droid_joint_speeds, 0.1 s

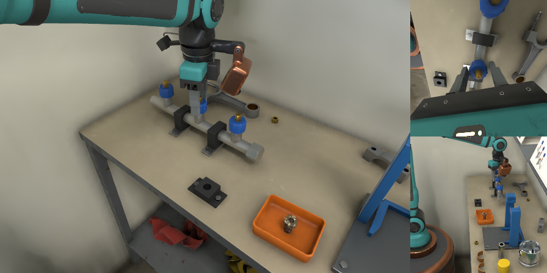R joints 1 -4 112 0 71 75, 602 -14 99, 0 0 -100, 97 24 0, 47. Camera 135 -295 478, 65 37 -66, 49 -87 -1

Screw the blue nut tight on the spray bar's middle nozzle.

[0.00, 0.00, 0.00, 0.00, 0.01, -1.93, 0.57]
